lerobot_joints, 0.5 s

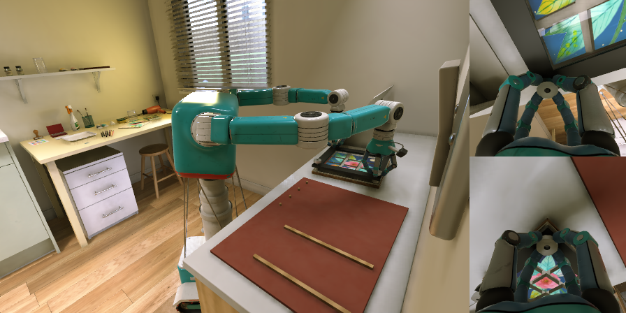R joints 90 43 -70 52 91 -92 -117, 631 -272 60, 0 0 -100, -82 58 0, 24, tips 0 -20 122, 19 0 122, 0 18 121, -19 0 122. L joints 99 16 -74 44 -88 90 -55, 588 25 61, 0 0 -100, -23 -97 0, 23, tips 0 18 123, 19 0 123, 0 -18 123, -17 0 122. Torso joints 284. Base. Camera 178 -1037 472, -5 92 -38, 100 2 -8
{"right_j1.pos": 89.8, "right_j2.pos": 43.0, "right_j3.pos": -70.4, "right_j4.pos": 52.2, "right_j5.pos": 90.5, "right_j6.pos": -91.8, "right_j7.pos": -117.0, "right_grip.pos": 19, "right_thumb_x.pos": 0.0, "right_thumb_y.pos": -19.6, "right_thumb_z.pos": 122.2, "right_index_x.pos": 18.5, "right_index_y.pos": 0.0, "right_index_z.pos": 121.5, "right_middle_x.pos": 0.0, "right_middle_y.pos": 17.9, "right_middle_z.pos": 121.5, "right_ring_x.pos": -19.0, "right_ring_y.pos": 0.0, "right_ring_z.pos": 121.8, "left_j1.pos": 99.4, "left_j2.pos": 15.6, "left_j3.pos": -73.9, "left_j4.pos": 44.4, "left_j5.pos": -87.8, "left_j6.pos": 90.4, "left_j7.pos": -54.8, "left_grip.pos": 18, "left_thumb_x.pos": 0.0, "left_thumb_y.pos": 18.3, "left_thumb_z.pos": 123.3, "left_index_x.pos": 19.0, "left_index_y.pos": 0.0, "left_index_z.pos": 123.2, "left_middle_x.pos": 0.0, "left_middle_y.pos": -17.7, "left_middle_z.pos": 122.7, "left_ring_x.pos": -17.1, "left_ring_y.pos": 0.0, "left_ring_z.pos": 122.4, "t1.pos": 284.3, "forward.pos": 0.0, "left.pos": 0.0, "turn_left.pos": 0.0}

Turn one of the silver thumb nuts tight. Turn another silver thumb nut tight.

{"right_j1.pos": 89.9, "right_j2.pos": 42.8, "right_j3.pos": -70.5, "right_j4.pos": 52.3, "right_j5.pos": 90.2, "right_j6.pos": -92.0, "right_j7.pos": -50.0, "right_grip.pos": 7, "right_thumb_x.pos": 0.0, "right_thumb_y.pos": -11.5, "right_thumb_z.pos": 118.2, "right_index_x.pos": 7.5, "right_index_y.pos": 0.0, "right_index_z.pos": 116.5, "right_middle_x.pos": 0.0, "right_middle_y.pos": 7.0, "right_middle_z.pos": 115.5, "right_ring_x.pos": -7.0, "right_ring_y.pos": 0.0, "right_ring_z.pos": 115.9, "left_j1.pos": 99.1, "left_j2.pos": 15.5, "left_j3.pos": -73.7, "left_j4.pos": 44.5, "left_j5.pos": -87.9, "left_j6.pos": 90.5, "left_j7.pos": -121.5, "left_grip.pos": 6, "left_thumb_x.pos": 0.0, "left_thumb_y.pos": 5.7, "left_thumb_z.pos": 117.3, "left_index_x.pos": 2.0, "left_index_y.pos": 0.0, "left_index_z.pos": 115.3, "left_middle_x.pos": 0.0, "left_middle_y.pos": -1.9, "left_middle_z.pos": 114.8, "left_ring_x.pos": -1.8, "left_ring_y.pos": 0.0, "left_ring_z.pos": 114.7, "t1.pos": 286.2, "forward.pos": 0.0, "left.pos": 0.0, "turn_left.pos": 0.0}
